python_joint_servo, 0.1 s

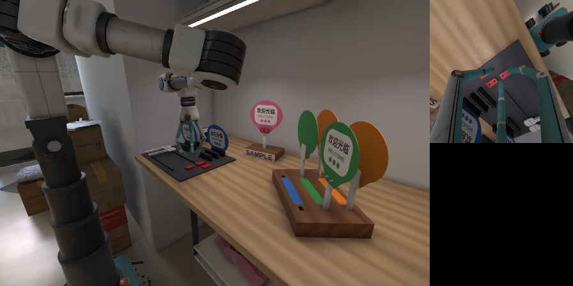R joints 72 45 -94 127 69 -85 -30, 437 -118 909, 0 -1 -100, -40 92 0, 35, tips 0 -24 200, 21 12 199, -21 12 200. Torso joints 453. Base. Camera 5 -786 1209, 61 73 -31, 76 -65 -4
arm.servo_j([1.249, 0.786, -1.636, 2.219, 1.206, -1.488, -0.520])
arm.gripper.move(0.035)
arm.move_thumb(0.000, -0.024, 0.200)
arm.move_index(0.021, 0.012, 0.199)
arm.move_middle(-0.021, 0.012, 0.200)
torso.move(0.453)
base.move(0.000, 0.000, 0.000)

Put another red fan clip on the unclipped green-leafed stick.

arm.servo_j([1.201, 0.713, -1.678, 2.175, 1.129, -1.454, -0.569])
arm.move_thumb(0.000, -0.023, 0.200)
arm.move_middle(-0.020, 0.012, 0.199)
